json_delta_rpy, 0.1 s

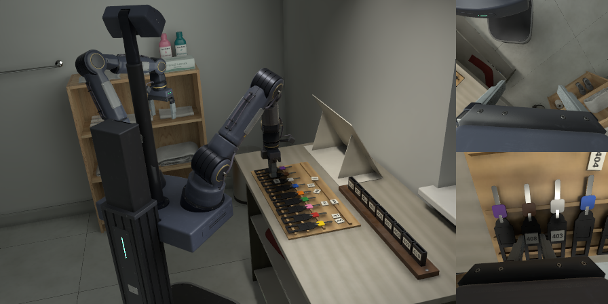R 454 -228 37, 0 0 -100, -72 -70 0, 32. L 357 266 272, 0 0 -100, 0 100 0, 110. Base. Camera -1050 -1055 955, 74 52 -43, 54 -84 -8

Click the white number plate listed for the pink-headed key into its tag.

{"right": {"position": {"x": -0.8, "y": -8.5, "z": 6.3}, "rotation": {"roll": 0.0, "pitch": 0.0, "yaw": -1.5}}}
